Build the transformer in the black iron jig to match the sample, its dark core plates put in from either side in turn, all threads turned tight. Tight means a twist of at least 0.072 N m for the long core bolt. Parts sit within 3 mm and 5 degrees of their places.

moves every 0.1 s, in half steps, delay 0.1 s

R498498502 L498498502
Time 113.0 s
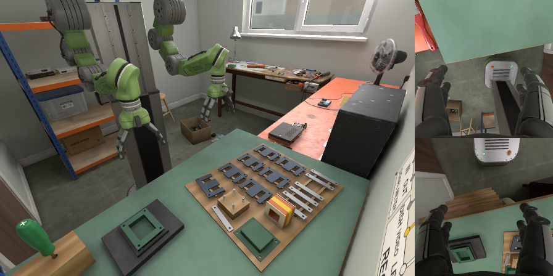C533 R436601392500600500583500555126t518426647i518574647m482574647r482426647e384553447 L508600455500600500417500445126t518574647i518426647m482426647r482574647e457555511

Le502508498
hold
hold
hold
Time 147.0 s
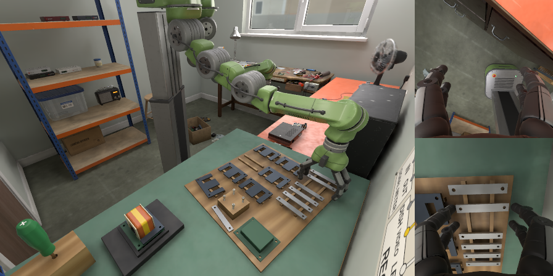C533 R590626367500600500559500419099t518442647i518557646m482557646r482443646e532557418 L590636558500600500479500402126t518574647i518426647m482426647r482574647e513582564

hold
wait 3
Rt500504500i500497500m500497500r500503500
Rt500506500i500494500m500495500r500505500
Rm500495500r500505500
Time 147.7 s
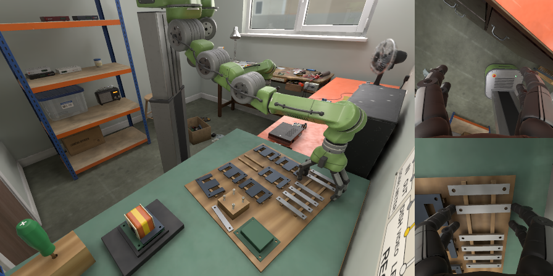C533 R590627367500600500559500419096t518444647i518556646m482556646r482444646e532558418 L590636558500600500479500402126t518574647i518426647m482426647r482574647e513582564

Rt500499500i500498500m500498500r500502500
Rt500503500i500492501m500494501r500506501
Rt500505500i500490501m500492501r500508501
Rt500508500i500489500m500491500r500509500
Rt500509500i500489500m500493500
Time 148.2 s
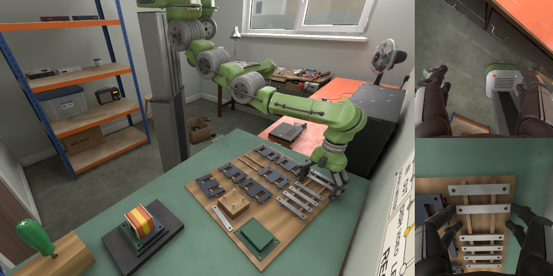C533 R590627367500600500559500419092t518445647i518553647m482549647r482450647e532558418 L590636558500600500479500402126t518574647i518426647m482426647r482574647e513582564

R496496502r500505500
R490478501t500506500i500491500m500501500r500501500
R478460496t500505501i500493501m500503500r500497500
R443462485500498500500t500504501i500494501m500505500r500495500
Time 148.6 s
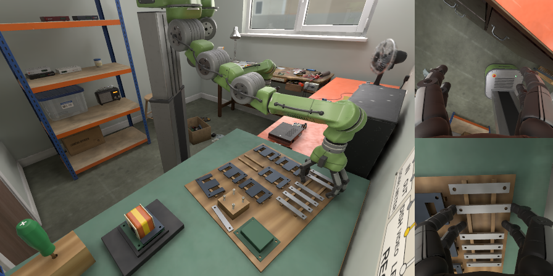C533 R588624367500600499559500420092t518446646i518553646m482543647r482457647e530560419 L590636558500600500479500402126t518574647i518426647m482426647r482574647e513582564

R408472474t500503501i500495501m500504500r500495500
R389480466502496500500t500503500i500495500m500503500r500496500
R383480463t500503500i500496500m500503500
R381482463502496502500r500498500
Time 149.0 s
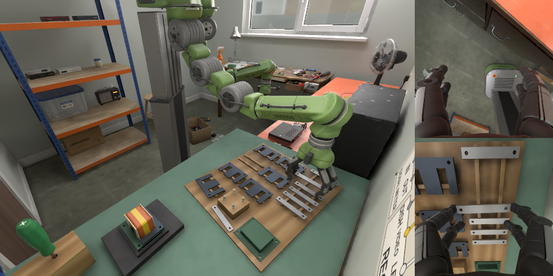C533 R572619361501600499561499421093t518445647i518554647m482548647r482452647e520567419 L590636559500600500479500402126t518574647i518426647m482426647r482574647e513582564

R383480463500496502500
R383480463500496502500t500502500
R381480461t500504500i500494500m500499500r500501500
R381480461502496502500t500505500i500492500m500497500r500503500
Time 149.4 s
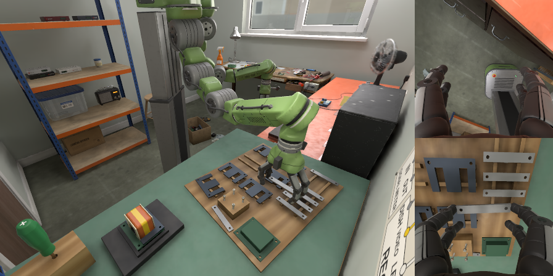C533 R544615352501600499563499423093t518445647i518554646m482550647r482450647e504572417 L590636558500600500479500402126t518574647i518426647m482426647r482574647e513582564

R381480463502496502500t500507501i500490501m500495500r500505500
R381480463500496502500
R383480461500496502500t500505501i500492501m500499500r500501500
R383480463t500504500i500494500m500502500r500498500
